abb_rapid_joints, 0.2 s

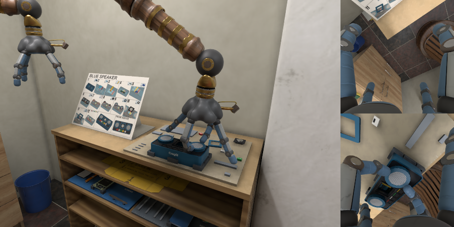R joints -21 105 125 114 94 58 -67, 570 -413 67, 5 10 -99, -91 40 -1, 50, tips 0 -34 166, 135 0 167, 0 36 167, -136 0 166. L joints 61 99 -91 116 -83 85 -35, 609 297 262, 0 0 -100, 0 -100 0, 195, tips 0 110 179, 110 0 179, 0 -110 179, -110 0 179. Torso joints 411. Camera -52 -509 373, 91 29 -29, 30 -95 1
T_ROB_R: MoveAbsJ [-21.3,104.5,124.5,114.4,93.6,58.5,-66.8], vmax, fine, tool0;
T_ROB_R: g_MoveTo 50.1;
T_ROB_R: Set_thumb [0.0,-34.1,165.7];
T_ROB_R: Set_index [135.0,0.1,166.8];
T_ROB_R: Set_middle [-0.5,35.6,166.9];
T_ROB_R: Set_ring [-136.0,0.0,166.1];
T_ROB_L: MoveAbsJ [60.7,98.6,-91.0,115.7,-82.8,85.4,-35.3], vmax, fine, tool0;
T_ROB_L: g_MoveTo 195.4;
T_ROB_L: Set_thumb [0.0,109.8,178.8];
T_ROB_L: Set_index [109.9,0.0,178.8];
T_ROB_L: Set_middle [0.0,-109.8,178.8];
T_ROB_L: Set_ring [-109.8,0.0,178.8];
Set_torso [411.1];

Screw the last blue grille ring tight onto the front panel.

T_ROB_R: MoveAbsJ [-23.4,103.8,124.4,114.9,94.0,55.5,-44.4], vmax, fine, tool0;
T_ROB_R: g_MoveTo 35.1;
T_ROB_R: Set_thumb [0.0,-32.6,166.0];
T_ROB_R: Set_index [139.7,0.1,162.8];
T_ROB_R: Set_middle [-0.1,32.0,166.3];
T_ROB_R: Set_ring [-139.3,0.0,163.4];
